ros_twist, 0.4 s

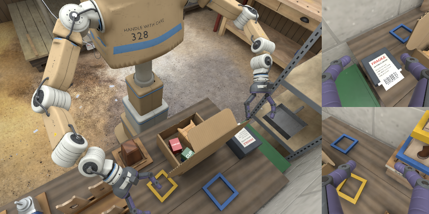R 619 -335 220, 69 44 -58, 53 -85 -1, 70, tips 0 -44 146, 0 43 147. L 601 245 215, 67 -47 -57, -57 -82 0, 92, tips 0 54 146, 0 -54 147. Base. Camera 710 -394 896, -46 35 -81, 56 82 4

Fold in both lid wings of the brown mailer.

right_twist: {linear: {x: 0.000, y: -0.003, z: -0.001}, angular: {x: 0.00, y: 0.00, z: 0.00}}
right_gripper: {position: 0.070}
right_thumb: {thumb_x: 0.000, thumb_y: 0.000, thumb_z: 0.000}
right_index: {index_x: 0.000, index_y: 0.000, index_z: 0.000}
left_twist: {linear: {x: 0.061, y: 0.000, z: 0.015}, angular: {x: 0.00, y: 0.00, z: 0.00}}
left_gripper: {position: 0.092}
left_thumb: {thumb_x: 0.000, thumb_y: 0.000, thumb_z: 0.000}
left_index: {index_x: 0.000, index_y: 0.000, index_z: 0.000}
cmd_vel: {linear: {x: 0.000, y: 0.000}, angular: {z: 0.000}}
